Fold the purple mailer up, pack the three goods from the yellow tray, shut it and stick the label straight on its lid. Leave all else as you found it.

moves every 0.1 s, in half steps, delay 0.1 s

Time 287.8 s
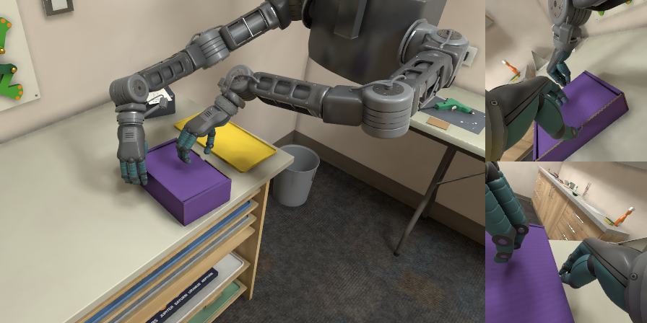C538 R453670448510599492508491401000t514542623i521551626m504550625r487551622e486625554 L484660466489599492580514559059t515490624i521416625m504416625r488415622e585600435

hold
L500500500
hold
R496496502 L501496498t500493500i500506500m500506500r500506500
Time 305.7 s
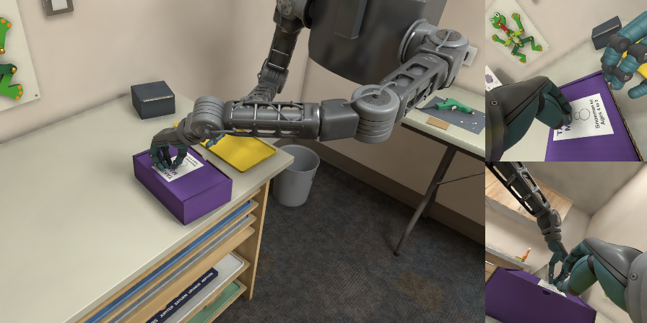C538 R491654482450544426464411471034t515522625i521571626m504571625r488571622e544671612 L469663457495600503588506453006t514462624i521442625m504442625r488441622e581607441

R472440562m500501500e451472557 Lt499505502
R466438559e442468557
R475452548e457472544 Lt499505502
R488476525e480486523 Lt499505501
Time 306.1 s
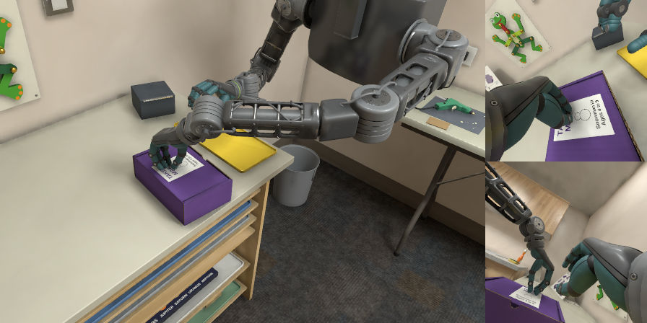C538 R485642494450544426464411471036t515521625i521572626m504572625r488573621e534665623 L469663457495600503588506453007t514464624i521442625m504442625r488441622e581607441

Re495496504 Lt499505501
hold
Lt500506501
hold
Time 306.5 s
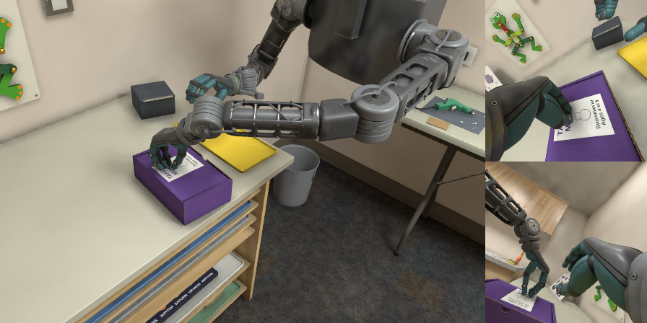C538 R485642494450544426464411471036t515521625i521572626m504572625r488573621e534665624 L469663457495600503588506453007t514463624i521442625m504442625r488441622e580607441

Lt500506502
Lt500506502
hold
R503502502 Lt500507502
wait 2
L508510502t500507502
L511494504
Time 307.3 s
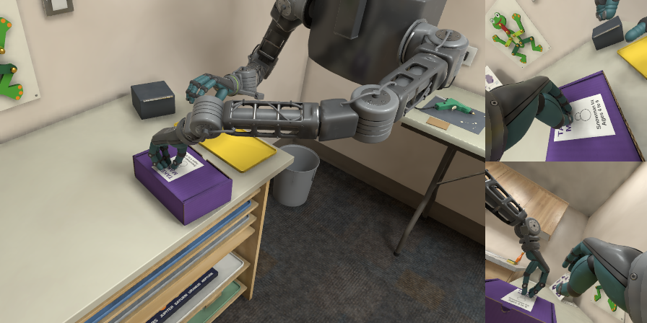C538 R485642494450544426464411471036t515521625i521572626m504572625r488573621e534665624 L469663457495600503588506453007t514463624i521442625m504442625r488441622e581607441

L526478519t501508501
L540464532500502500500t501503500
L548472541500504500500t500496499e540474463
L546494540t500495499
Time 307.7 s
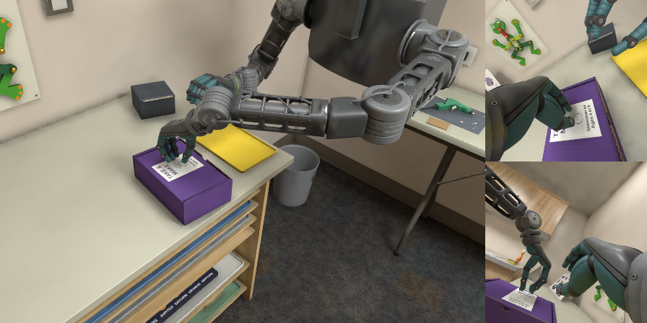C538 R485642494450544426464411471036t515521625i521572626m504572625r488573621e534665624 L475658462495600502588505452013t515470626i521442625m504442625r488441622e584605437

L530514528t500495499
L512524511
L501526503
L500524500500502500500
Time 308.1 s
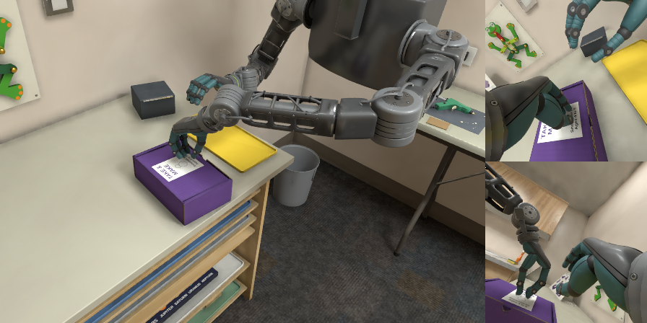C538 R485642494450544426464411471036t515521625i521572626m504572625r488573621e534665624 L480662466496600503587505451008t515465625i521442625m504442625r488441622e589604433

L500518500
L500510500
L500490500
L501468498t499506500i500494500m500494500r500494500
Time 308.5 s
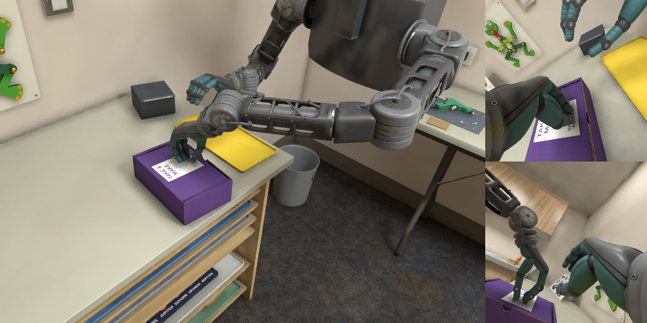C538 R485642494450544426464411471036t515521625i521572626m504572625r488573621e534665624 L480663466496600503587505450008t515465625i521442625m504442625r488441622e589605433

L513440489t500512500i500488500m500488500r500491500
L527426476r500490500e533462475
L549432459i500494500e550460464
L564446449
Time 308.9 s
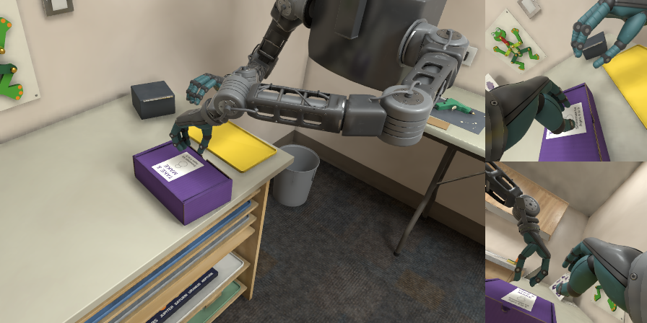C538 R485642494450544426464411471036t515521625i521572626m504572625r488573621e534665624 L485650462495600502587506450031t515476625i521430625m504431625r487430622e595598428

L572458442
L572454442
L570456441
L566458445e568482477
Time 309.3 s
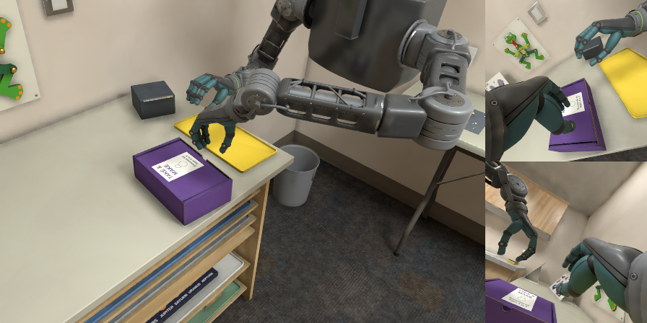C538 R485642494450544426464411471036t515521625i521572626m504572625r488573621e534665624 L500641450495600502587506451032t515477625i521430625m504430625r487430622e610596421

L543472465
L517490487
hold
hold
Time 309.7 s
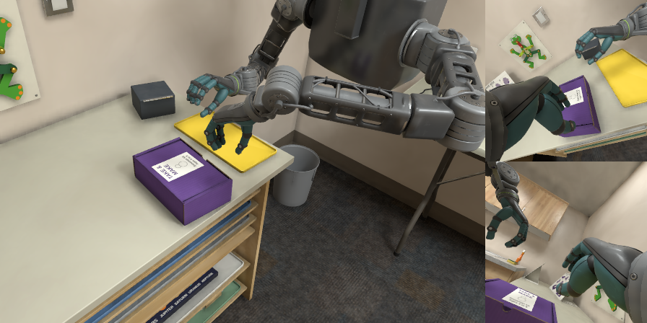C538 R485642495450544426464411471036t515521625i521572626m504572625r488573621e534665624 L506637446495600503587505450032t515477625i521430625m504430625r487430622e616594419

L500500500
hold
hold
hold
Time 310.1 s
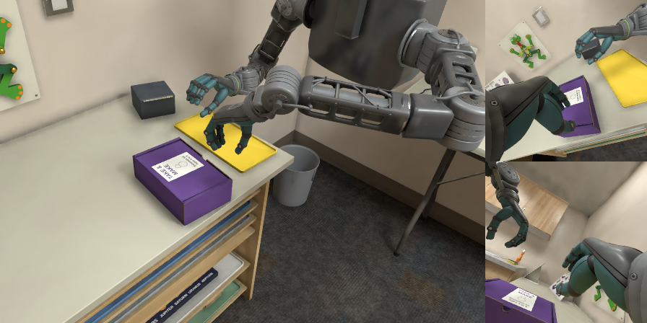C538 R485642494450544426464411471036t515521625i521572626m504572625r488573621e534665624 L506637446495600503587505450032t515477625i521430625m504430625r487430622e616594419

hold
hold
hold
hold
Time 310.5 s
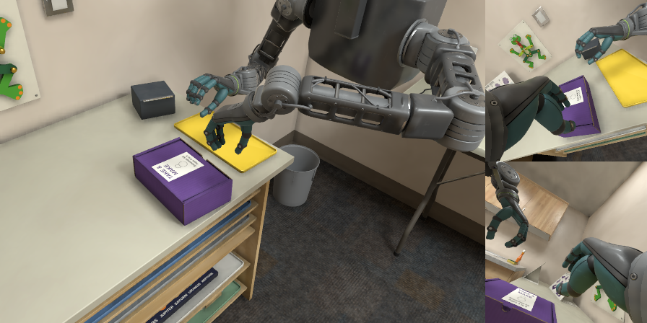C538 R485642494450544426464411471036t515521625i521572626m504572625r488573621e534665624 L506637446495600502587505450032t515477625i521430625m504430625r487430622e616594419

hold
hold
hold
hold
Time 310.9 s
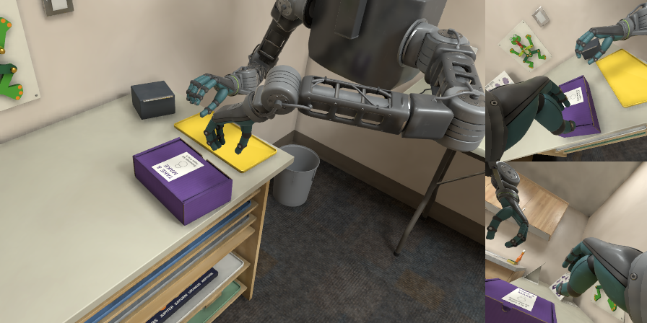C538 R485642494450544426464411471036t515521625i521572626m504572625r488573621e534665624 L506637446495600502587505450032t515477625i521430625m504430625r487430622e616594419

done
